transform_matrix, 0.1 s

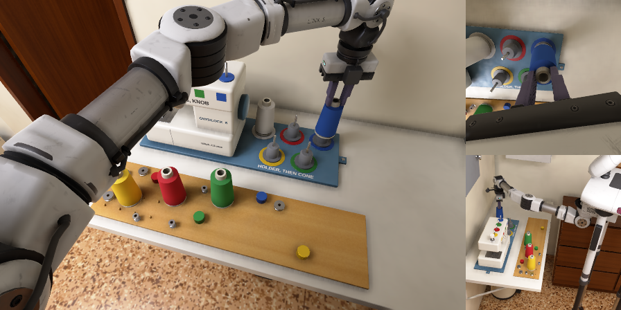R 919 -116 164, 0 0 -100, 58 -82 0, 24. Base. Camera 324 -201 588, 54 37 -76, 55 -83 -1
matrix: 0.816 0.578 0.003 0.919 0.578 -0.816 -0.002 -0.116 0.001 0.003 -1.000 0.164; gripper: 0.024
base: 0.000 0.000 0.000

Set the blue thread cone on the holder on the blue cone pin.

matrix: 0.816 0.578 0.004 0.919 0.578 -0.816 -0.002 -0.116 0.002 0.004 -1.000 0.157; gripper: 0.019
